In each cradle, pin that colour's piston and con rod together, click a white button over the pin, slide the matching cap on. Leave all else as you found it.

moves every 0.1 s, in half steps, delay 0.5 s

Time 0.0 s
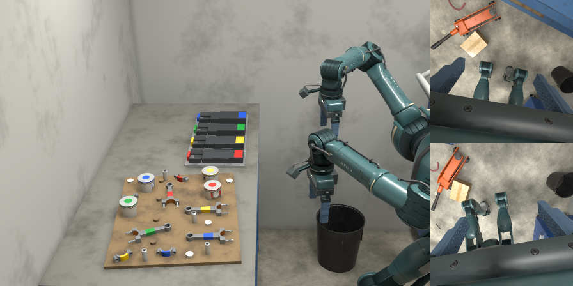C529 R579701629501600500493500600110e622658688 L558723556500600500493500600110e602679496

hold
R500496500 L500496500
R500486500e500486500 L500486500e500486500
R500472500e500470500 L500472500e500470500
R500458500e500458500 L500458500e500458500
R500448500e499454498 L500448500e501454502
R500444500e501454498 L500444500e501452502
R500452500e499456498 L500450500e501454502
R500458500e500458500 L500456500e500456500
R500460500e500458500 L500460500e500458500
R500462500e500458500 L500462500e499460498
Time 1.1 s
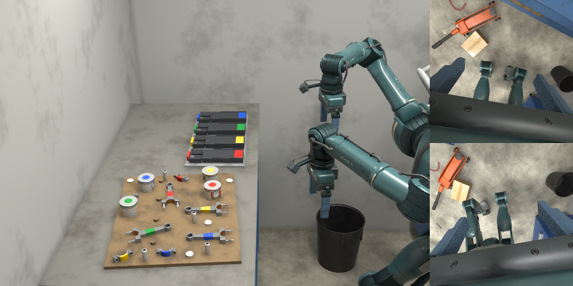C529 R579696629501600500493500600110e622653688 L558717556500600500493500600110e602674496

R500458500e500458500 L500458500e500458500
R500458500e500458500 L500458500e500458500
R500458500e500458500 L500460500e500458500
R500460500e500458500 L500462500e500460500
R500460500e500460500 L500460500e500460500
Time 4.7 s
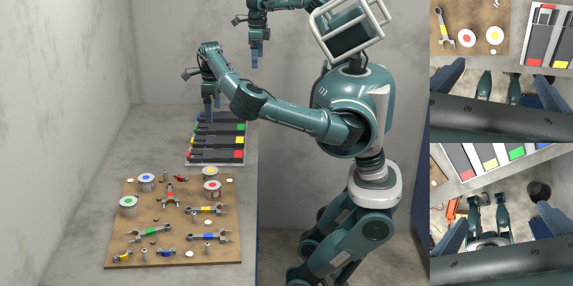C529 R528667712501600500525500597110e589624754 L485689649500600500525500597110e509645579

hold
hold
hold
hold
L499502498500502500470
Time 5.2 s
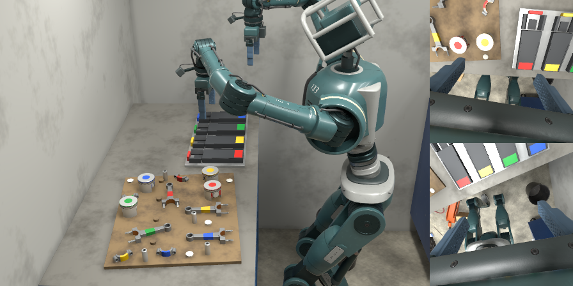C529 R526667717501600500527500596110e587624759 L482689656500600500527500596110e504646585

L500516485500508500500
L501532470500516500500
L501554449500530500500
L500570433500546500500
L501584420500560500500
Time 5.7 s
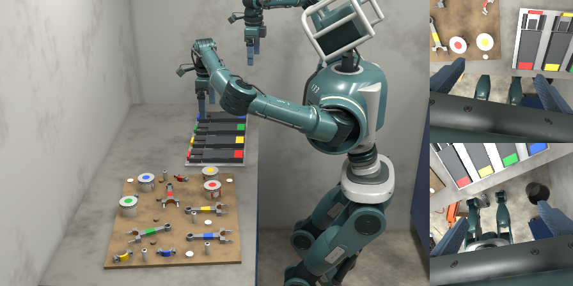C529 R526667718501600500527500596110e587624759 L482689656500600500527500596110e504645585

L501590416500568500500e514550416
L500594412500570500500e521550418
L501594414500568500500e526552421
L501588422498554501500e526550434
L501580435498538501500e524540449
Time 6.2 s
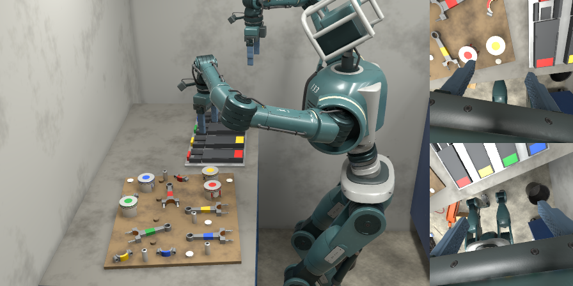C529 R526667718501600500527500596110e587624759 L482701644500600500551500586080e503652575

L502564458500520500500e517528468
L499544477e510514484
L500522492e503510495
L499506498e500504500
hold
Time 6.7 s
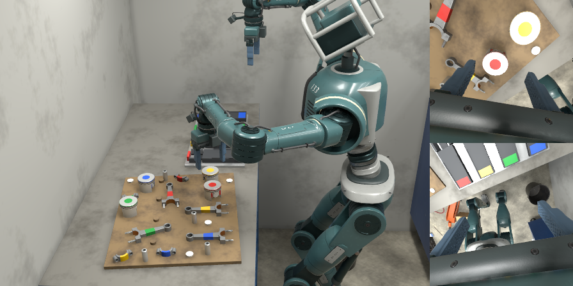C529 R526667718501600500527500596110e587624759 L483727621500600500590500543080e510668552

hold
L501520502
L501540504
L503550503
L501542502
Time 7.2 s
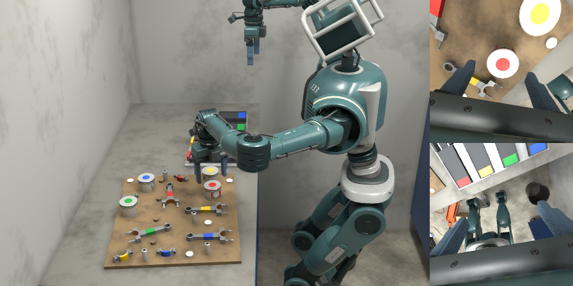C529 R526667718501600500527500596110e587625759 L483733618500600500591500541080e511670549

L500526500
L500510500
hold
hold
L500500500498502501460
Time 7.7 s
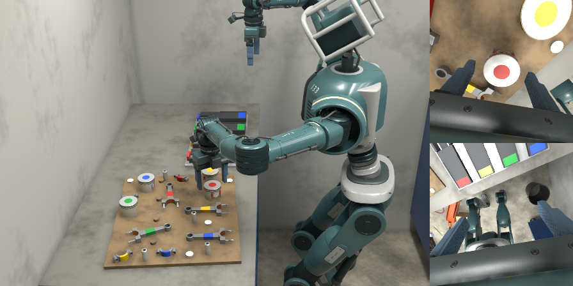C529 R526667718501600500527500596110e587625759 L483742619500600500591500541080e510673550

L500500500498502501460
L500498500500500500460
L500498500500500500460
L500500500500500500460
L500500500500500500490
L500500500500500500490
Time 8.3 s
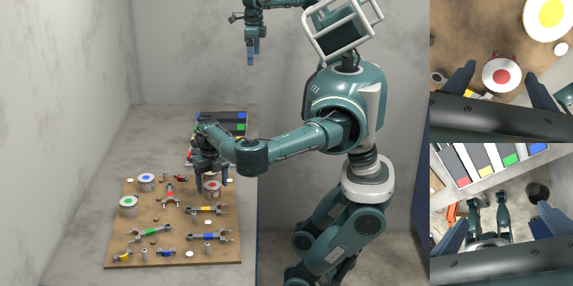C529 R526667718501600500527500596110e587625759 L483743619500600500592500540075e510674550

L500500500500500500490
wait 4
L500480500
L501458504502500499500
L505430517506506498500
L513418536513516494500e499472504
L526424570531536491500e497478509
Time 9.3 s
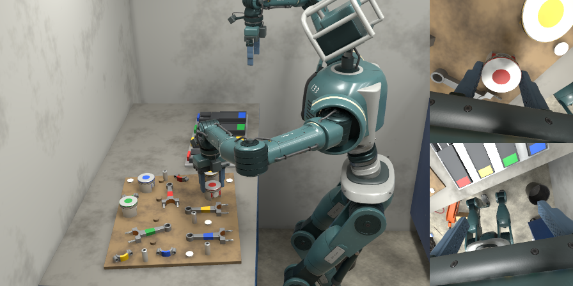C529 R526667718501600500527500596110e587625759 L483743619500600499592500540057e510674551

L536442598548554487500
L540462611559562488500
L540476611563564493500
L541484613568562502500
L541484613571556505500e489550518
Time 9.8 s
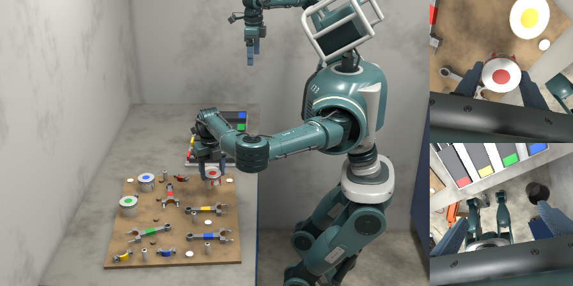C529 R526667718501600500527500596110e587624759 L484731622502600504593497535057e510670551

L537486608565546507500e487548525
L534488596554536511500
L527492573534522508500
L517494549518510505500
L508498525
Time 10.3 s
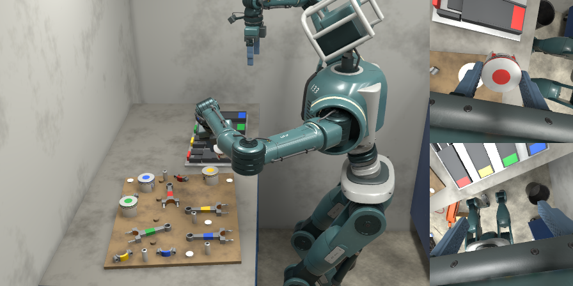C529 R526667718501600500527500596110e587625759 L494721649521586546597487478057e508676554

hold
hold
hold
R499500498
R500502492496502499500
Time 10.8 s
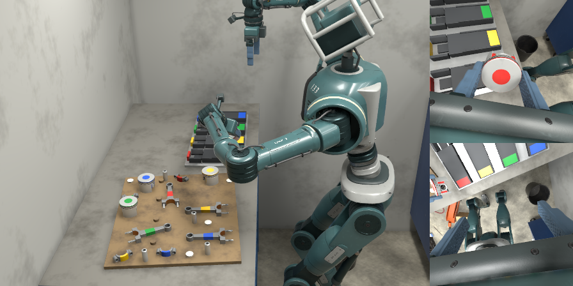C529 R526667718501600500527500596110e587625759 L502718671533566568587508451057e504685561

R498506480489504499500
R496510468481506500500
R495510451473508500500
R495510437466512498500
R495508424458516494500e488514510
R496500413449520491500e487518512
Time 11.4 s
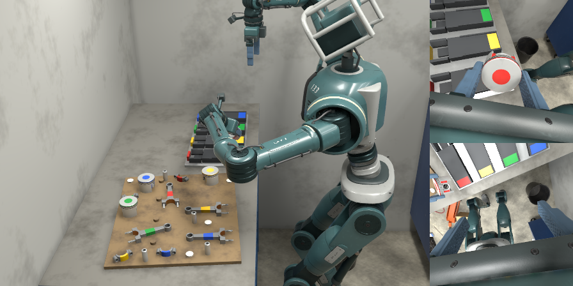C529 R526667717501600499527501596110e587625759 L502718672533565569587508451057e504685562

R496490405443526486500e486524515
R494478399437532480500e482530516
R490462399430538471500
R483446405426544464500
R476432415423548455500
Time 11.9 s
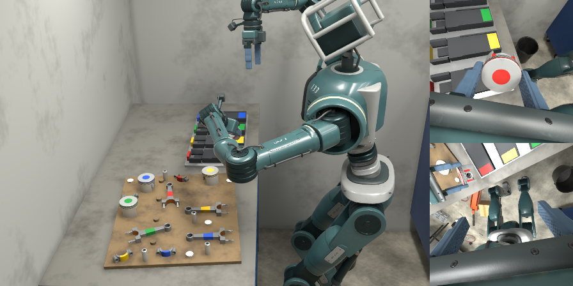C529 R525670701502595469538528588110e584629762 L502718672533565569587508451057e504685562

R466420429420552443500
R450414453419554433500
R434416476418556423500
R421426501419554414500
R409442524419554408500
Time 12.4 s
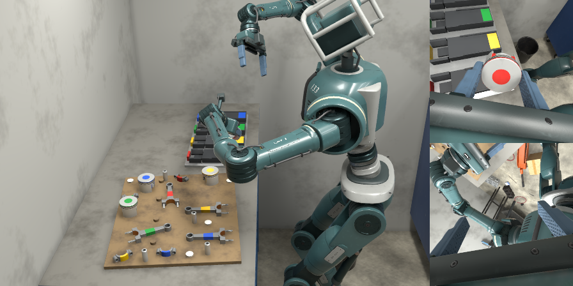C529 R523663678503566425568554550110e580635765 L502718672533565569587508451057e504685562

R402462543422552403500
R400486556425548398500
R408510562429544398500
R418534561431542398500
R434556558435538399500e492538507
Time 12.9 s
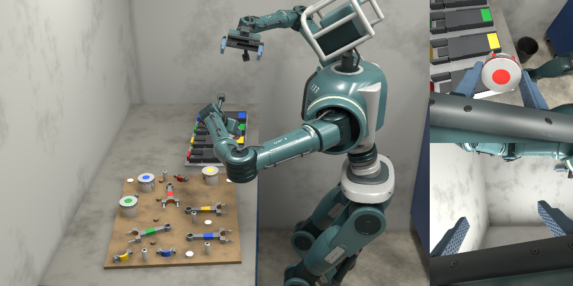C529 R509642668480506402598509481110e576646770 L502718672533565569587508451057e504685562

R453578550442534399500e494536506
R473594542446530399500e495534506
R495606531451528402500e495532504
R515608521458526404500e497528505
R533606513465522408500e497526503
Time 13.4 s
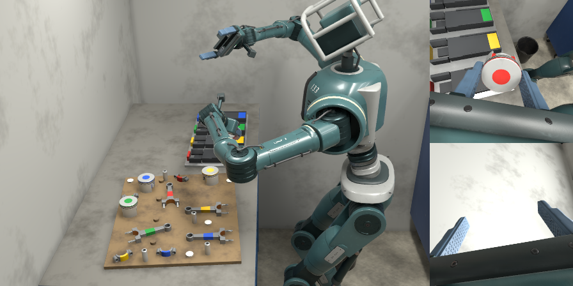C529 R483642682431489429538411477110e574659773 L502718672533565569587508451057e504685562

R550602506471518413500e499524502
R563590501475514420500e501522502
R570578497481512424500e501524504
R572566495485510431500e498518501
R572556495490506440500e498516499
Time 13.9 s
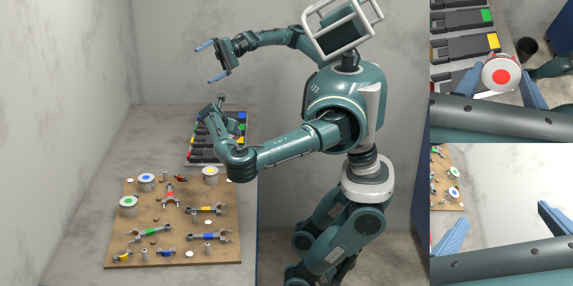C529 R479665691421526445459410517110e573666774 L502718672533565569587508451057e504685562

R566540496493504450500e500512500
R558532497495502458500e501514502
R547522498498502465500e498512501
R537516499498500473500
R525510499499500484500
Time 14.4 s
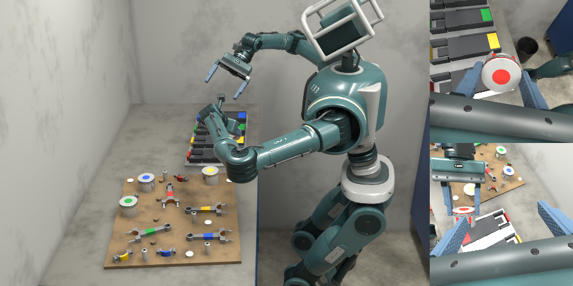C529 R495687691446563444416463540110e573672775 L502718672533565569587508451057e504686562

R513506500500500492500
hold
hold
hold
R495516491500500500470
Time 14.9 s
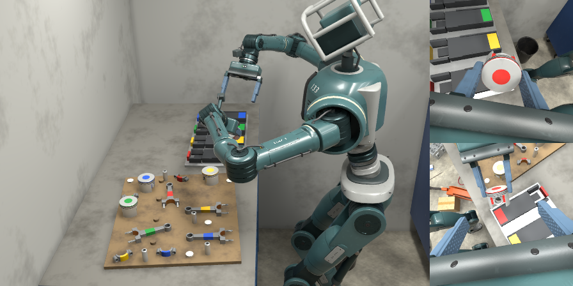C529 R510695690470576442410497543110e573675775 L502718672533565569587508451057e504685562

R490534480
R485554471
R482562468498502501500
R485556471
R489540478
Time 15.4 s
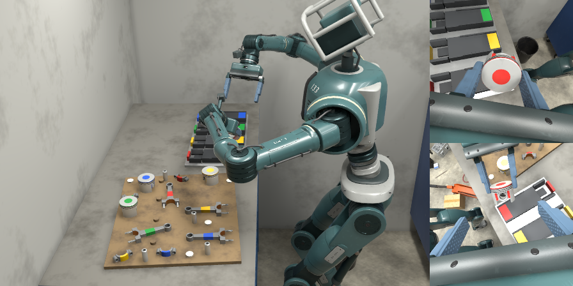C529 R511696690473577442410501543110e573675775 L502718672533565569587508451057e504685562

R495520489
R499506496
hold
hold
R495512491501500504500
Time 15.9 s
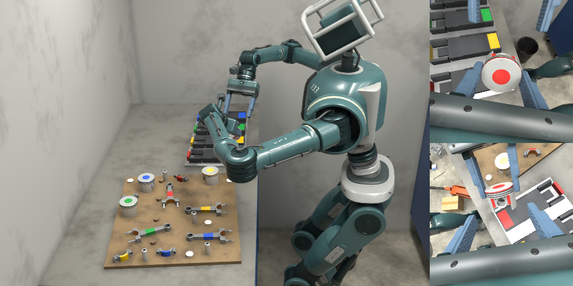C529 R508709683473577442410501543080e569680773 L502718672533565569587508451057e504685562

R490526480502502506500
R485538473
R485538471
R486534475
R490528480
R493516490
